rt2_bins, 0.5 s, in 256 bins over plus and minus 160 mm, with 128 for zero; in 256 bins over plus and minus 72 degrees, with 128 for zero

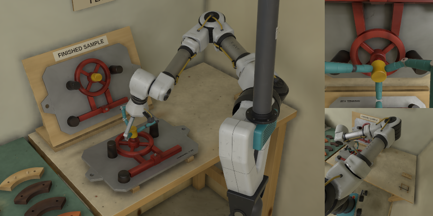R 527 -105 78, 28 -9 -96, 75 65 16, 28, tips 0 -21 167, 18 10 167, -17 10 167. Base. Camera -320 1039 1141, 44 -71 -55, -86 -51 -2

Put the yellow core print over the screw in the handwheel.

0 127 127 122 132 136 128 236 128 128 128 128 128 128 128 128 128 128 128 128
